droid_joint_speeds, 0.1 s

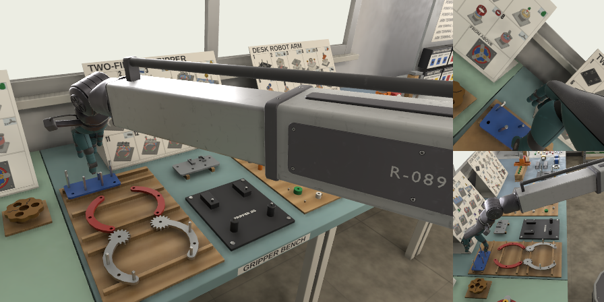R joints -23 83 292 -15 -48 26, 864 324 80, 0 -1 -100, 100 7 0, 71, tips 15 5 122, 21 91 123, 4 91 123, -12 91 120, -28 92 103. Torso joints 637. Base. Camera 83 401 510, 75 -45 -48, -49 -87 5

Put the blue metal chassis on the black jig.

[-0.02, -0.11, -0.014, -0.04, 0.10, 0.07, 0.23, 0.000, 0.000, 0.000, 0.000, 0.000, 0.000, 0.000, 0.000, 0.000, 0.000, 0.000, 0.000, 0.000, 0.000, 0.000, -0.001, 0.000, 0.000, 0.00]
